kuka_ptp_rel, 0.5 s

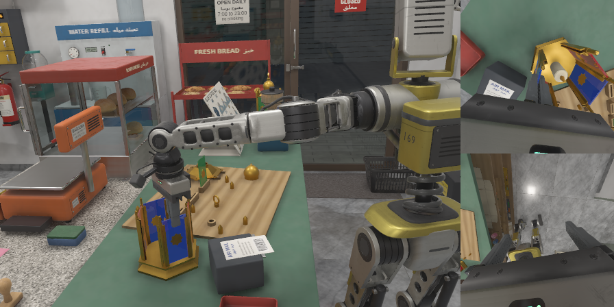R joints 154 37 -126 89 -43 101 -139, 388 -217 416, 0 0 -100, 0 -100 0, 110. L joints 77 142 -92 77 -78 83 46, -72 691 144, 0 0 -100, 92 38 0, 2. Torso joints 463. Base. Camera -899 686 603, 93 -16 -34, -18 -98 -5

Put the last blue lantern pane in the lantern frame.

R: PTP_REL {A1 -0.03, A2 -0.12, A3 0.02, A4 -0.06, A5 0.03, A6 -0.01, A7 0.03}
L: PTP_REL {A1 0.53, A2 -0.43, A3 -1.01, A4 -0.26, A5 -0.23, A6 -0.75, A7 0.03}
L: GRIP(0.0)
